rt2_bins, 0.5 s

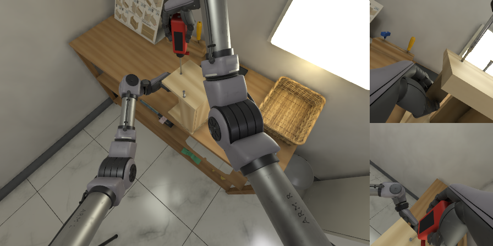R 657 23 1212, -9 5 -99, 52 85 0, 34, tips 1 21 122, 22 66 125, 5 73 125, -13 77 122, -35 82 110. L 662 20 956, -22 -89 -41, -97 24 -1, 14, tips 14 -33 125, 22 -61 125, 5 -63 127, -12 -66 122, -30 -56 110. Base. Head 0 66. Camera 221 0 1553, 41 0 -91, 0 -100 0

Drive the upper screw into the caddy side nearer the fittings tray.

0 127 127 132 129 128 178 202 128 128 128 128 128 128 128 128 128 128 128 128 128 128 128 128 128 128 128 128 128 255 128 128 128 128 128 128 128 128 128 128 128 128 128 128 128 128 128 128 128 128
